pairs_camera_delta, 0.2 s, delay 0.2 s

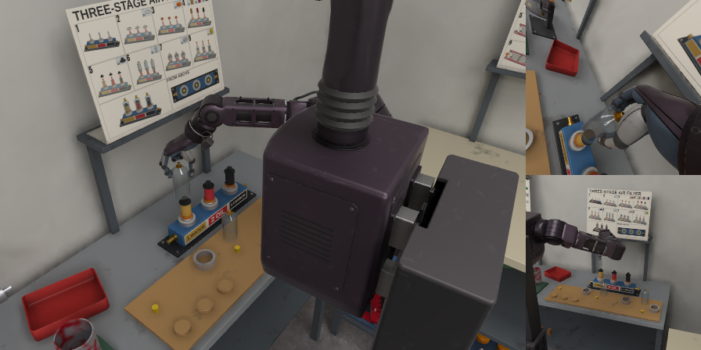R -218 -5 1070, -2 82 57, -100 -2 0, 38, tips 13 12 104, 20 63 105, 5 62 105, -8 35 47, -18 35 43. Base. Camera 852, 2 -82 -58

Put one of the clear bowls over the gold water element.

position x=+2 y=+1 z=+18 rotation rx=+0.1 ry=+0.1 rz=+0.0 grip=-15 thumb thumb_x=+2 thumb_y=+13 thumb_z=-2 index index_x=-1 index_y=-7 index_z=-1 middle middle_x=+0 middle_y=-6 middle_z=-2 ring ring_x=-1 ring_y=+0 ring_z=+0 little little_x=+0 little_y=-1 little_z=+1 | base forward=+0 left=+0 turn_left=+0.0
